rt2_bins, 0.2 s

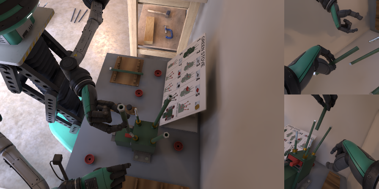R 444 -366 230, 59 49 -64, 68 14 72, 20, tips 15 23 124, 15 71 125, 7 43 74, -10 40 66, -21 39 60. L 439 -271 413, 100 -8 -4, 9 99 8, 8, tips 15 -35 124, 23 -59 125, 7 -58 126, -10 -42 56, -22 -42 51. Base. Camera 511 -445 883, -7 49 -87, 99 17 2

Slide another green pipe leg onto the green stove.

0 128 128 128 128 128 128 202 128 128 128 128 128 128 128 128 128 128 128 128 128 128 128 124 122 115 141 113 117 255 128 128 128 128 128 128 128 128 128 128 128 128 128 128 128 128 128 128
